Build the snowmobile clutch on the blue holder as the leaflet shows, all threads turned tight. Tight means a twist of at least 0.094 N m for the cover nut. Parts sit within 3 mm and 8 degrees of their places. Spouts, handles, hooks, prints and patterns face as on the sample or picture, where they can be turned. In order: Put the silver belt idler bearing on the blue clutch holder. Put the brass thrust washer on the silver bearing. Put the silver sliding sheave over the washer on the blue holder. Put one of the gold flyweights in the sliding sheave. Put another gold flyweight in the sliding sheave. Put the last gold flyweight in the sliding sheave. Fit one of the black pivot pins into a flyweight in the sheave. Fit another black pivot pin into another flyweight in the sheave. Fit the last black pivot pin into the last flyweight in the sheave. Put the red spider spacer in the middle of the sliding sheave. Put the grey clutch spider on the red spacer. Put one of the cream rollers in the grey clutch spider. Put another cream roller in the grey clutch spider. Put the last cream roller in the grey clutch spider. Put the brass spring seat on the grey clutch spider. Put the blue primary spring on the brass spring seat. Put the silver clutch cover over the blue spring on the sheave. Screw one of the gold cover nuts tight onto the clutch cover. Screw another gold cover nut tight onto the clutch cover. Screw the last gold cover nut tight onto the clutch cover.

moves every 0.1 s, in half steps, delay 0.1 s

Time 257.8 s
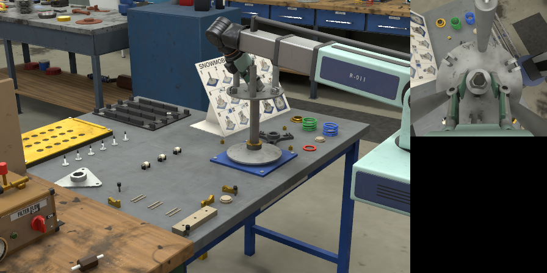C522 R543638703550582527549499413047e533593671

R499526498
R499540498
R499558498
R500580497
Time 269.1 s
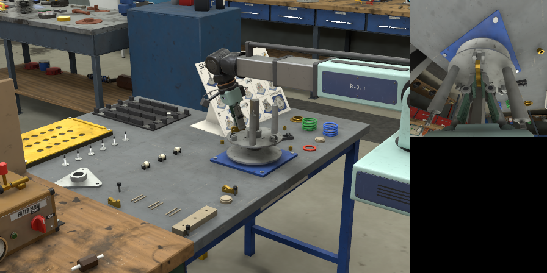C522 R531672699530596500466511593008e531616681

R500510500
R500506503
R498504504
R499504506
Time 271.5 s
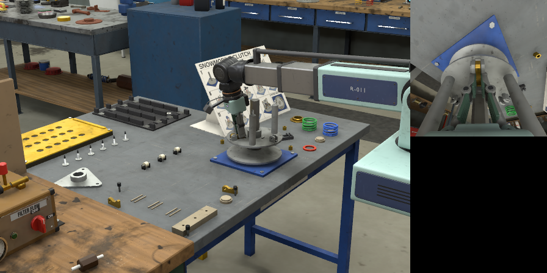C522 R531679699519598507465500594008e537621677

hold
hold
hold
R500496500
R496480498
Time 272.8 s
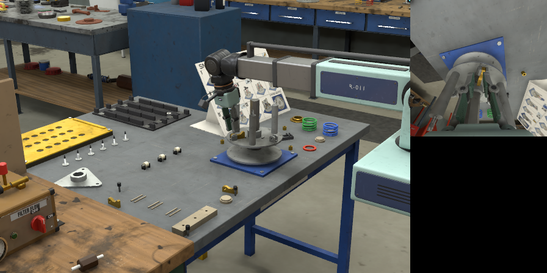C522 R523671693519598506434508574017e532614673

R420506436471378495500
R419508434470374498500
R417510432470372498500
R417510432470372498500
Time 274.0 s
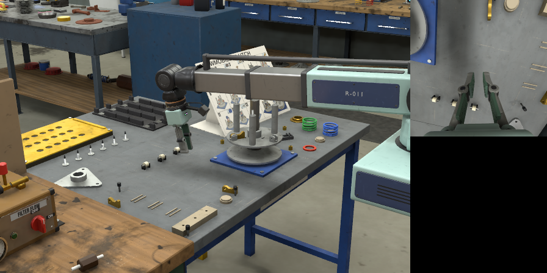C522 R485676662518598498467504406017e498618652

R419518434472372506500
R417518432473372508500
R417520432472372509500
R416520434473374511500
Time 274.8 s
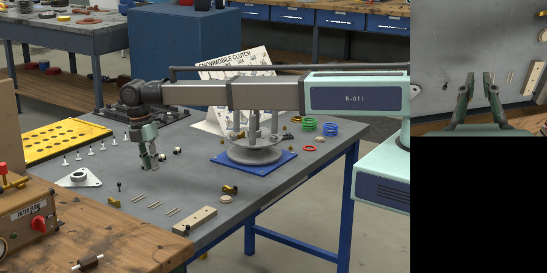C522 R459683641516598492586482452017e474624638

R419522434474372515500
R419520434474374515500
R423520436475378517500
R429516441478390514500
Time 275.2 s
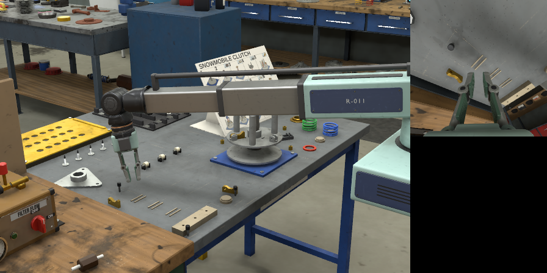C522 R446686630516598489597487520017e462627630

R438514449481404515500
R452510461486426511500
R466508473489446509500
R481506485494468505500
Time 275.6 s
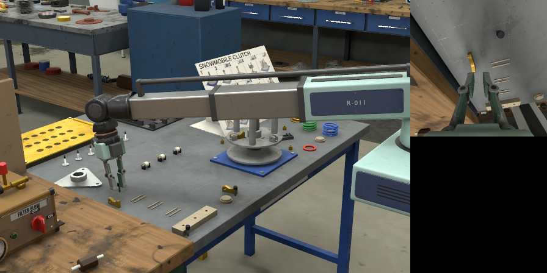C522 R437688623515598487576497565017e453629624

hold
hold
R499500498
hold
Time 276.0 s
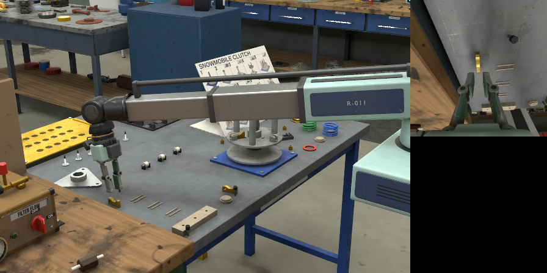C522 R435689621515598486568500573017e450630623

hold
R502518499500498500506
R503536498
R505552496
R505556496500498500500
R503548498
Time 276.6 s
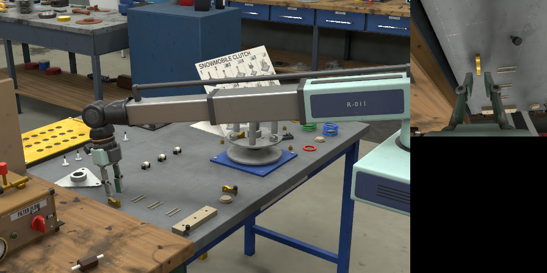C522 R435693621515598486568500573023e451634622

R502536499
R500522500
R500512500
hold
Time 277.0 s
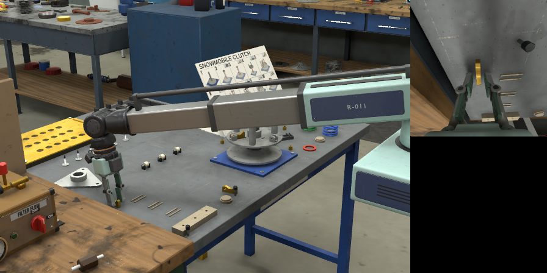C522 R436699621515598486567500574023e451639622

hold
hold
R500500500500500500477
hold
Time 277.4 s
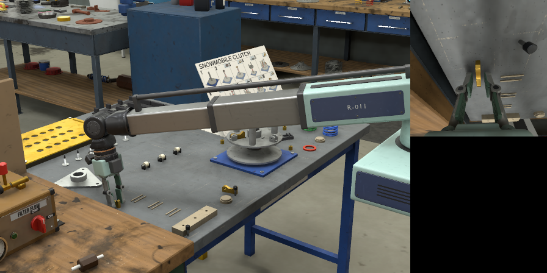C522 R436700621515598486567500574023e451640622

hold
hold
hold
hold
R503482500500502500500
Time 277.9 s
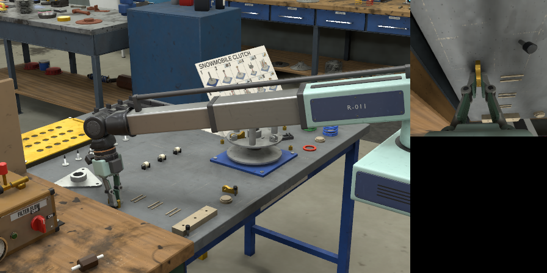C522 R436700621515598486567500574008e451640622

R508462504500506500500
R524440514503518500500
R546428527506532501500
R575422545511554501500
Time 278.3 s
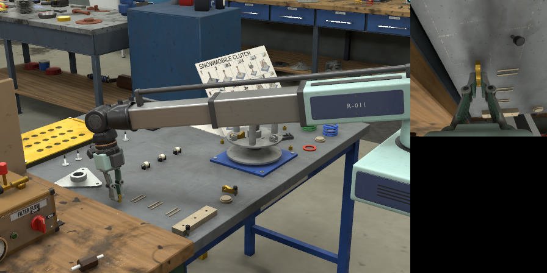C522 R437694622515598486571499570008e452636623

R601420558514570502500
R618420571516584501500
R626420574515590503500
R630422576514594502500
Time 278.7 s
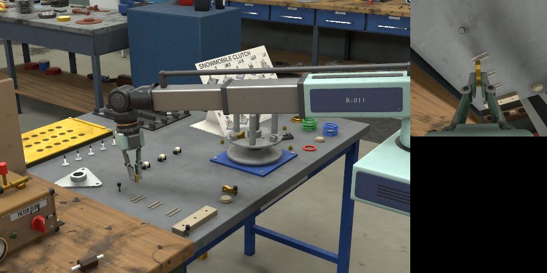C522 R452682631509599489592496540008e468625628

R633422577514596505500
R634424578511596504500
R634424578509598505500
R634426578508598507500
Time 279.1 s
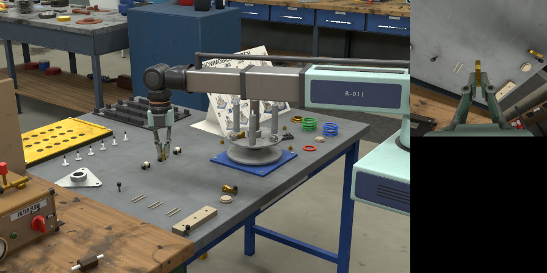C522 R473670643501600493599498489008e492613636

R634430578506598508500
R635434580505598509500
R636436582503600510500
R639440582501602512500
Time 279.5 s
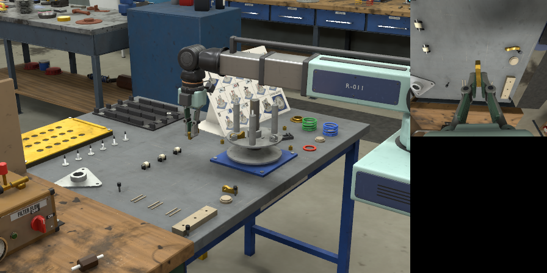C522 R494658655494600497580503440008e516604643

R639444582499602511500
R642450582495602514500
R643458584494604515500
R645466585492604516500
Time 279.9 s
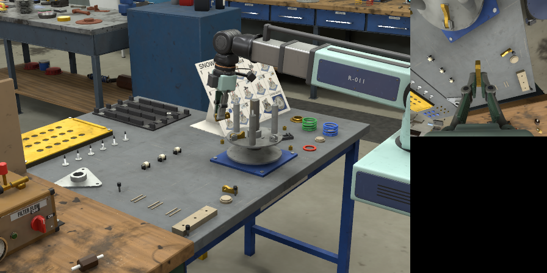C522 R516650668487599501536506407008e540596651

R647478586491606517500
R643492584489602519500
R639508582486598518500
R622524573488588517500
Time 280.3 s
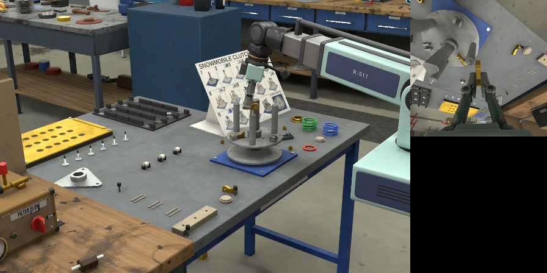C522 R538646682479598506480501402008e564594659

R603538562488574514500
R575554548491558512500
R551570536493542508500
R519590528496526505500
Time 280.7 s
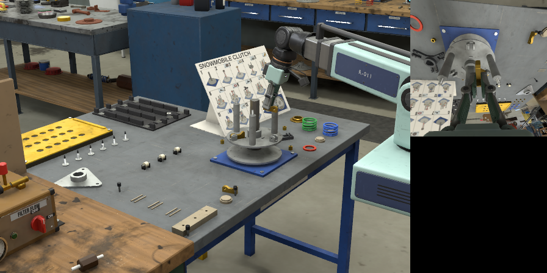C522 R554653691474596509444492417008e581598665

R496602521497514502500
R484594515
R483574511
R488546504
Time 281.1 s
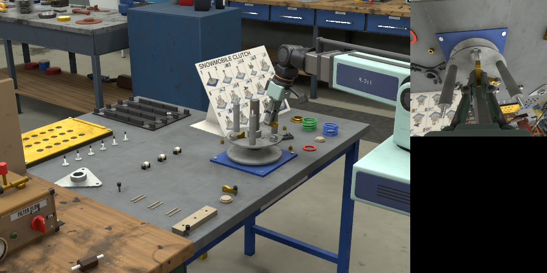C522 R554667695473596510437490423008e583611668

hold
hold
hold
hold
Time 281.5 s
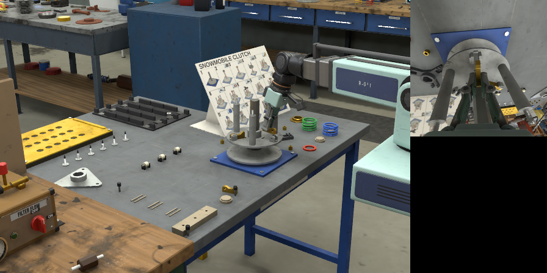C522 R553672695473596510437490423008e582615668

R500504500501500502500
R501506502
R501508502
R501508502
R501506502
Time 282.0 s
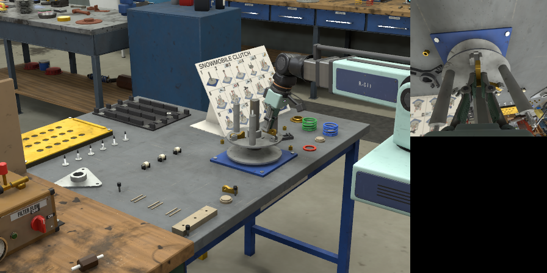C522 R553673695472596510437490423008e582616668

R502504503
R502504503
R504504505
R501506502503500498500
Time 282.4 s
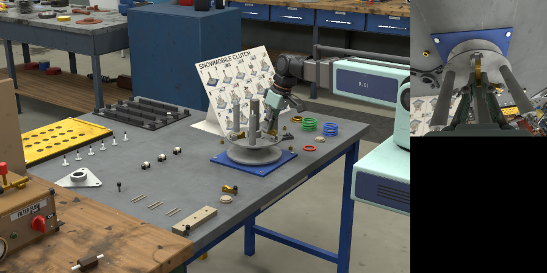C522 R554673696472596510437490423008e582617668

R500508500506500495500
R499514498511500491500
R498516497513502490500
R498518497511502491500
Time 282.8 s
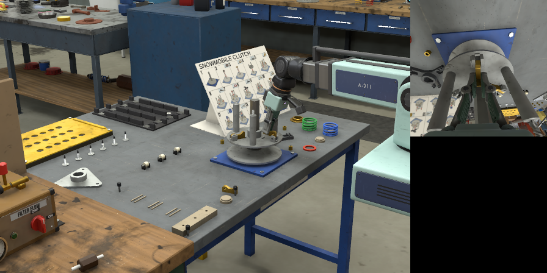C522 R554675696475596513437494422008e581618667

R498518497508502494500
R499516496504500495500
R502510496
R502508496496500495500
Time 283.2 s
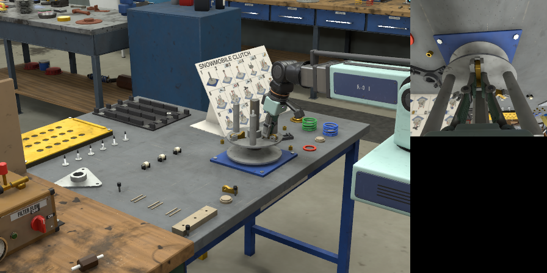C522 R553678695479596518436500423008e579620664

R500506497494500492500
R497508500493500491500
R497510500493500491500
hold
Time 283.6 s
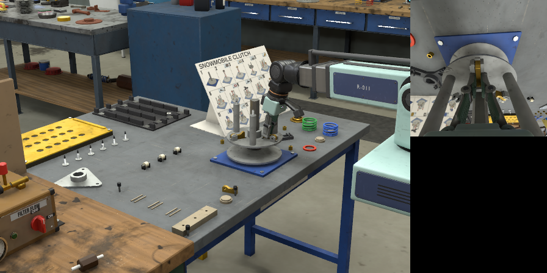C522 R554678695481597516436500423008e578620665

hold
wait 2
R500506500501498504500
R502500499506498508500
R503500498507498509500
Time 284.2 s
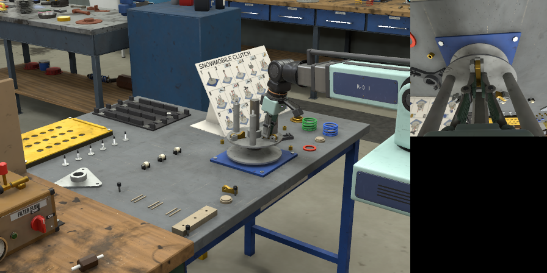C522 R554678695482597515436501423008e577620666

R503500498
hold
R502500499499500498500
R500502500496500495500
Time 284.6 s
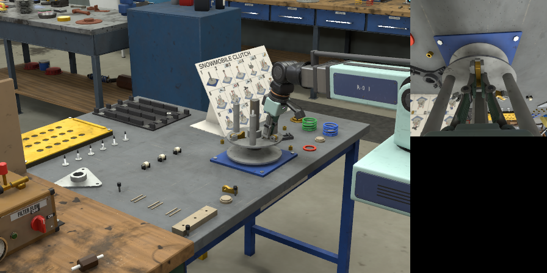C522 R554678695478596518437500422008e580620664

R500504500494500492500
R498506501494500492500
R498506501494500492500
hold
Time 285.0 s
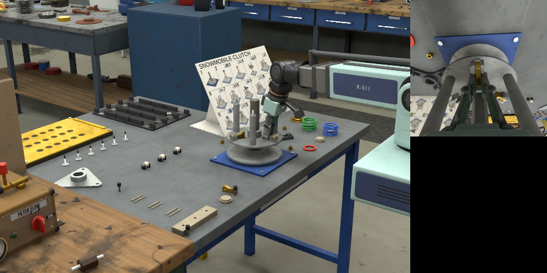C522 R554678695481597516437500422008e578620665

hold
hold
hold
R500502500500500500510
R500502500500500500509
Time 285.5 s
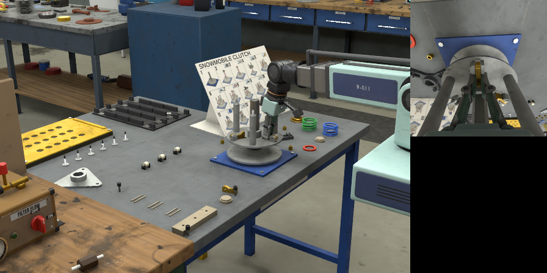C522 R554678695484598514437501422008e577620666

hold
hold
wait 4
R502490499
R505472496
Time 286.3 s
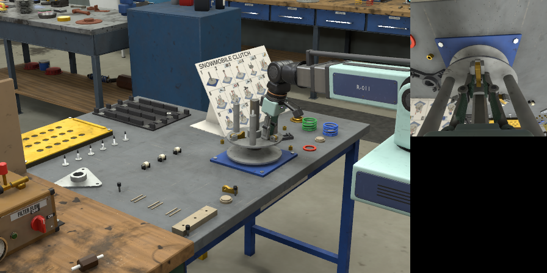C522 R554679695484598514437501422017e577620666

R505458486500494500500
R502456470500484497500
R495466448502468493500
R486480427504450489500
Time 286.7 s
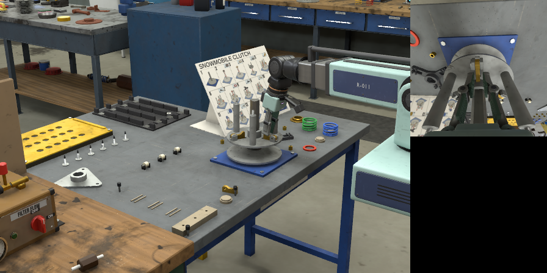C522 R554674693484598513439501421017e577616665

R475492403505432484500
R464498381505412481500
R450502364506398478500
R439504353503386478500
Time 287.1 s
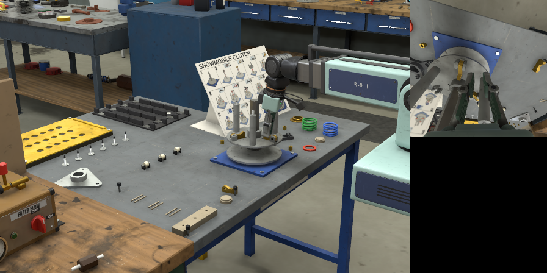C522 R551671680487599511467506406017e574614654

R428508351503380478500
R417512354498376478500
R408516361497374480500
R400518368495374481500
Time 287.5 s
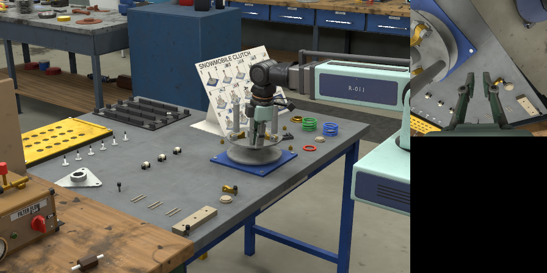C522 R541672657494600507530509405017e563614637

R391522372492374483500
R382524377491374485500
R376528386487378487500
R373528398486384488500
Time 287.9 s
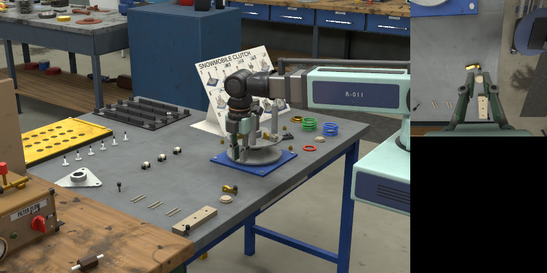C522 R525675637501600503584501445017e546616623

R383528414485396491500
R395526430487410493500
R416522446488428494500
R435516462492448496500
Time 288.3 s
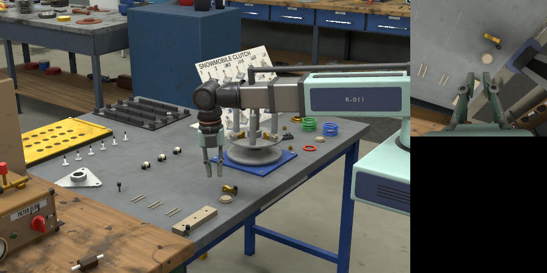C522 R506680622507600498600493501017e525620614

R456510476493466498500
hold
hold
hold
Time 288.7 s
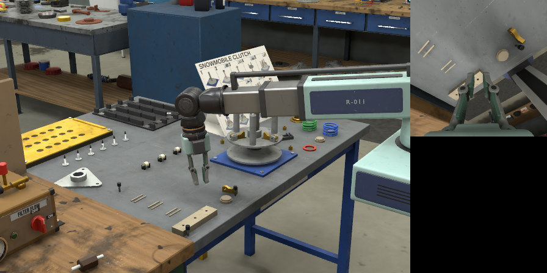C522 R498682617510599496596491525017e516622612

hold
B500499500
B500492500
B500478500
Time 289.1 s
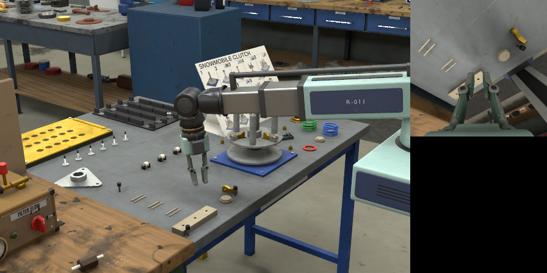C522 R497682617510599496596491526017e515622612

B500462500
B500449500
B500441500
B500438500
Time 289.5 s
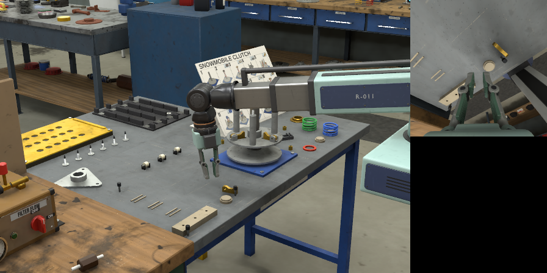C522 R507682630510599496596491526017e524622622

B500441500
B500449500
B499460500
B499475500
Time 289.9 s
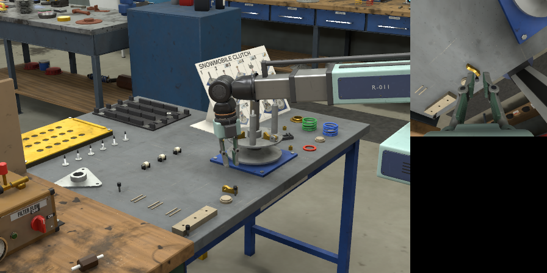C522 R522682648510599496596492526017e539622641

hold
hold
hold
hold
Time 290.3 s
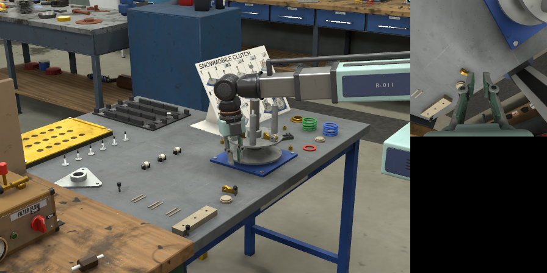C522 R524682651510599496596492526017e543622646

hold
hold
R496502495499490498506
R495506491496478498500
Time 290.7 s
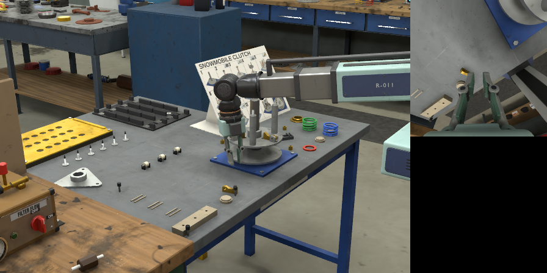C522 R525682651510599496596492526017e542622646

R488512481493458498500
R485518474489442499500
R480524468486424498500
R476526463482414496500
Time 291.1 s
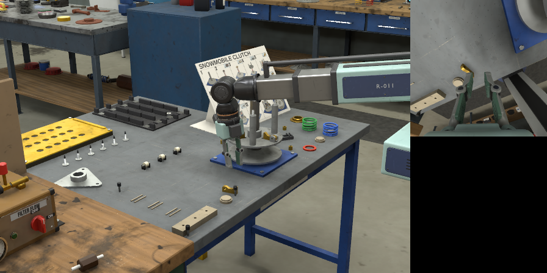C522 R523684648512599494588492547023e540624644

R476526463482414496500
R480522468483422498500
R485518474486440498500
R490514480490456500500
